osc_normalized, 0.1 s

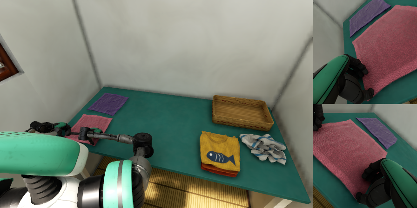R 554 51 819, 3 9 -99, 99 -14 2, 36, tips 15 21 124, 21 73 125, 4 73 125, -12 73 122, -27 75 109. L 638 254 820, 3 -1 -100, -93 36 -3, 37, tips 15 -21 124, 21 -72 125, 4 -73 125, -13 -73 122, -27 -75 110. Base. Camera -174 -298 1651, 78 -9 -62, -14 -99 -4

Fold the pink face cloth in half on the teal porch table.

[0.001, 0.000, -0.007, 0.000, 0.000, 0.000, 0.24, 0.000, 0.000, 0.000, 0.000, 0.000, 0.000, 0.000, 0.000, 0.000, 0.000, 0.000, 0.000, 0.000, 0.000, 0.000, 0.001, 0.000, -0.011, 0.000, 0.000, 0.000, 0.24, 0.000, 0.000, 0.000, 0.000, 0.000, 0.000, 0.000, 0.000, 0.000, 0.000, 0.000, 0.000, 0.000, 0.000, 0.000, 0.000, 0.000, 0.000]
